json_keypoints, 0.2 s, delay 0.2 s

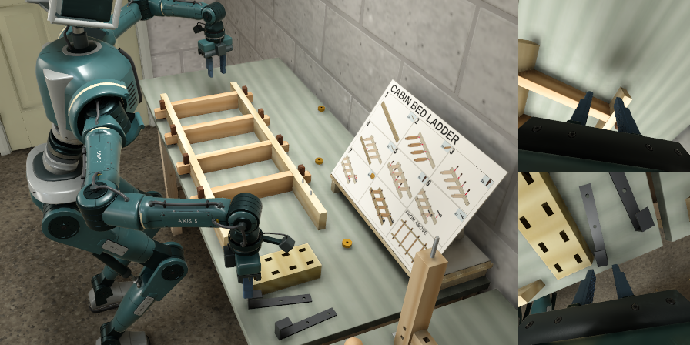R 250 -690 68, 0 0 -100, -21 -98 0, 31. L 460 221 113, 0 0 -100, 97 25 0, 39. Base. Camera 2 -1429 964, 28 75 -60, 94 -35 0
{"right": {"points": [249.4, -690.0, 188.2, 254.9, -665.3, 68.1, 244.3, -715.2, 68.2]}, "left": {"points": [460.1, 220.8, 233.4, 489.1, 227.8, 113.5, 431.8, 213.3, 113.4]}, "base": [0.0, 0.0, 0.000]}

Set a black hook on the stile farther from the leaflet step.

{"right": {"points": [248.4, -689.1, 167.2, 254.2, -664.3, 47.2, 243.0, -714.1, 47.3]}, "left": {"points": [460.1, 220.7, 233.4, 489.1, 227.7, 113.4, 431.8, 213.2, 113.3]}}
